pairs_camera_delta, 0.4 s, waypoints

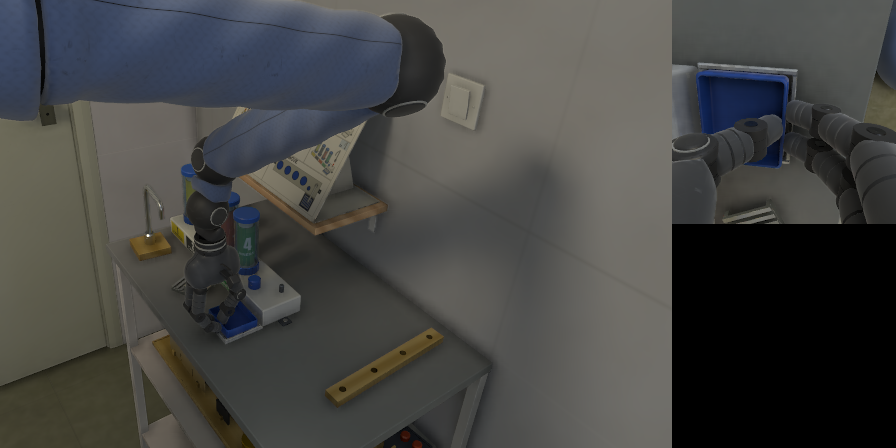R -246 194 1173, -5 84 54, -78 30 -55, 0, tips 0 -12 176, 15 10 178, -15 9 178. Base. Camera 814, 8 -86 -51

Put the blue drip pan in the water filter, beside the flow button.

position x=-1 y=+3 z=+2 rotation rx=+0.0 ry=+0.4 rz=+0.3 grip=+4 thumb thumb_x=+0 thumb_y=-4 thumb_z=+0 index index_x=+0 index_y=+3 index_z=+0 middle middle_x=+0 middle_y=+4 middle_z=+0 | base forward=+0 left=+0 turn_left=+0.0
